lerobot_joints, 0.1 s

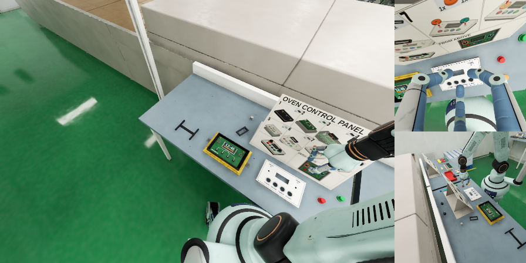R joints 45 10 128 12 40 111, 257 -243 1001, 2 6 -100, -96 -27 -3, 32, tips 0 -24 146, 21 12 146, -21 12 146. Torso joints 300. Base. Camera 38 218 1536, 51 6 -86, 12 -99 0
{"j1.pos": 45.0, "j2.pos": 10.0, "j3.pos": 127.7, "j4.pos": 11.7, "j5.pos": 40.1, "j6.pos": 110.5, "grip.pos": 23, "thumb_x.pos": 0.0, "thumb_y.pos": -24.5, "thumb_z.pos": 146.3, "index_x.pos": 21.0, "index_y.pos": 12.0, "index_z.pos": 146.4, "middle_x.pos": -20.9, "middle_y.pos": 11.8, "middle_z.pos": 146.1, "t1.pos": 299.6, "forward.pos": 0.0, "left.pos": 0.0, "turn_left.pos": 0.0}

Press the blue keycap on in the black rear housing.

{"j1.pos": 53.0, "j2.pos": 13.5, "j3.pos": 121.4, "j4.pos": 10.5, "j5.pos": 43.5, "j6.pos": 106.7, "grip.pos": 23, "thumb_x.pos": 0.0, "thumb_y.pos": -24.6, "thumb_z.pos": 146.1, "index_x.pos": 21.4, "index_y.pos": 12.3, "index_z.pos": 146.4, "middle_x.pos": -21.1, "middle_y.pos": 12.3, "middle_z.pos": 146.2, "t1.pos": 299.6, "forward.pos": -0.1, "left.pos": 0.0, "turn_left.pos": 0.0}
